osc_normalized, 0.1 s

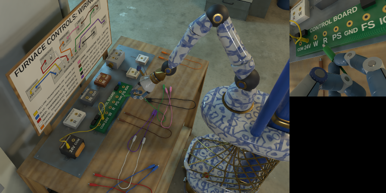R 574 189 931, 62 39 -68, -47 -51 -72, 13, tips 0 28 103, 8 -2 142, -7 -3 141. Base. Camera 127 1029 2071, 26 -58 -77, -91 -41 1

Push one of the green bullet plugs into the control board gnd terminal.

[0.010, -0.001, 0.040, -0.165, -0.101, 0.149, 0.81, 0.000, 0.000, 0.000, 0.000, 0.000, 0.000, 0.000, 0.000, 0.000, 0.000, 0.000, 0.000]
